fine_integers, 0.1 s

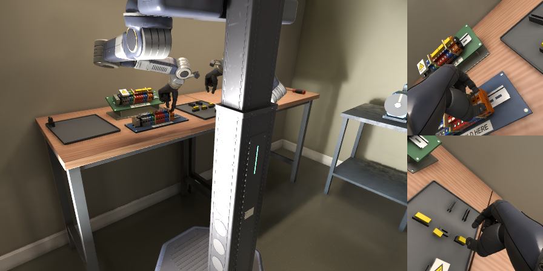R 456 -370 928, 4 1 -100, 100 4 4, 11, tips 15 28 124, 15 65 125, 6 43 74, -10 40 66, -21 39 60. L 417 -70 888, 3 2 -100, -100 0 -3, 15, tips 15 -25 125, 15 -65 126, 7 -45 63, -10 -43 56, -22 -42 51. Base. Camera -579 570 1235, 70 -60 -39, -65 -76 3
45572,-37038,92796,21647,22473,493,1145,1514,2789,12415,1527,6532,12547,610,4335,7449,-977,4017,6624,-2148,3913,5979,41730,-7009,88816,-21897,21948,-111,1465,1495,-2529,12452,1549,-6478,12576,675,-4510,6303,-984,-4288,5635,-2211,-4151,5132,0,0,0

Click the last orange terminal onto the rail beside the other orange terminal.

45582,-37034,92755,21645,22473,487,1146,1499,2776,12414,1526,6511,12558,544,4345,7413,-977,4018,6631,-2130,3922,5980,41724,-6941,89492,-21901,21945,-88,1944,1495,-2132,12451,1537,-6936,12572,672,-4511,6303,-991,-4302,5610,-2180,-4154,5131,-3,3,0
